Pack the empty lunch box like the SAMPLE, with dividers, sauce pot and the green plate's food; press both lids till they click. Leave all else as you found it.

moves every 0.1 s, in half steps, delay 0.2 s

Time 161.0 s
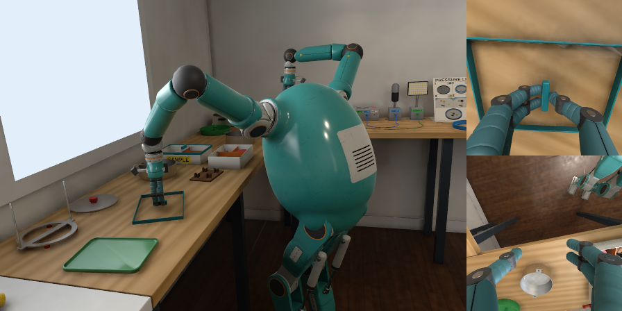C515 R566568743492600504457500410070t500456646i512543647m488543647e638512709 L427623563500600500489500599007t500514645i512490646m488490646e468520518

L504434528500502500500
L510420556500504500500e506502494
L516432585499506498500
L522454605499508498500
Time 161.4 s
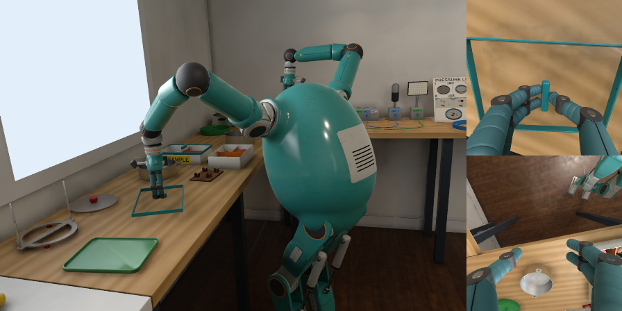C515 R565568743492600504457500410070t500456646i512543647m488543647e638512709 L427614565499600500489500599007t500514645i512490646m488490646e471518518

L527476616500510500500
L529486619500510500500
L532488620500510500500
L534490619502510499500
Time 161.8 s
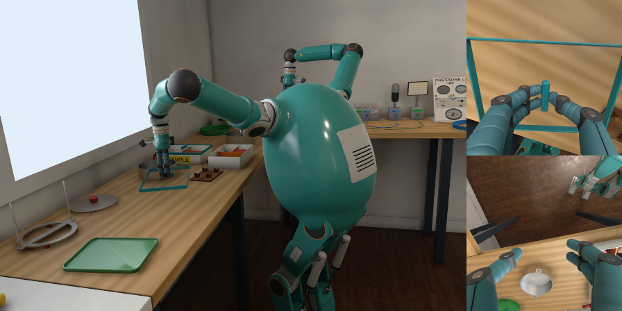C515 R565568743492600504457500410070t500456646i512543647m488543647e638512709 L432603586500600499495501600007t500514645i512490646m488490646e462524521

L539490620502510499500
L542490618500510500500e426568610
L545492618500512500500e440554624
L549494616500512500500
